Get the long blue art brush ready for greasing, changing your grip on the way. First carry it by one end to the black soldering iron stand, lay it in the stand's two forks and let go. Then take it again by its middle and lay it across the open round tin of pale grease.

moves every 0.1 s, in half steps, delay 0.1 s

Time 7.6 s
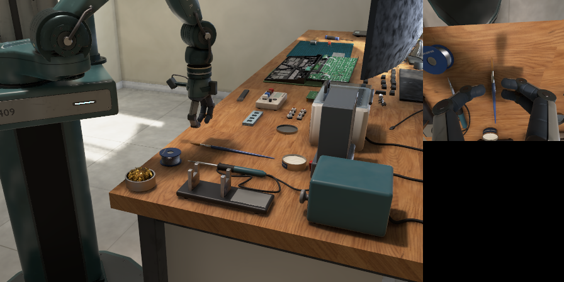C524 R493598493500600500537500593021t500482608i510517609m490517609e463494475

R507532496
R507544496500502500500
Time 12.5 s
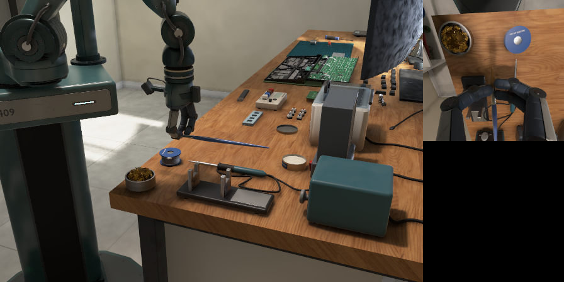C524 R483590449500600501537499593001t500492607i510507609m490507608e449486446

R479516439498498500500
R488520466t500507496i500494497m500495498
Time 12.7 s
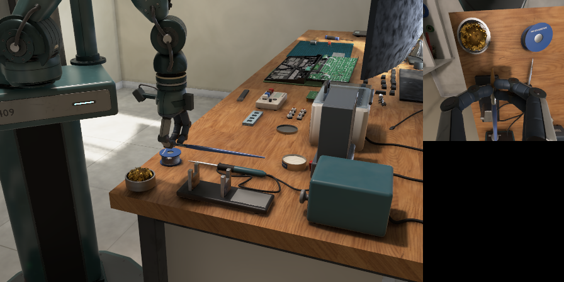C524 R481591443500600501537500593001t500492607i510507609m490507608e449486443

R493518487
R497510497
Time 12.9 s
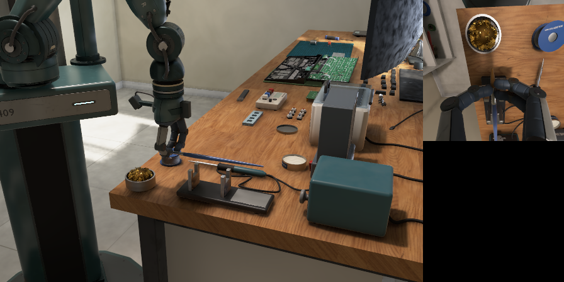C524 R480594440499600500536500593001t500492608i510507609m490507609e450488440

hold
hold
